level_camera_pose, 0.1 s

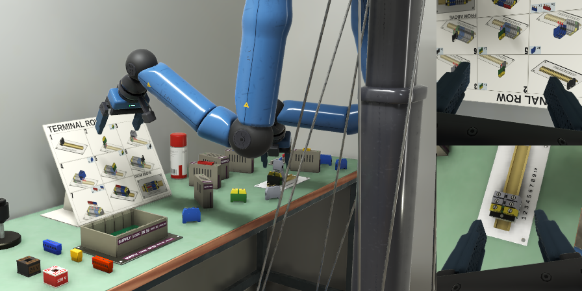R 185 404 1754, 13 82 56, 97 -1 -23, 62. L -263 242 1482, -37 74 56, -83 0 -55, 94. Base. Camera 490, 0 20 98, 100 0 0
R546601689513582556597499477062 L434561620463574556417500445094 B500500500

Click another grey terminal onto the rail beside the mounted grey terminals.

R545602682505585553600499492062
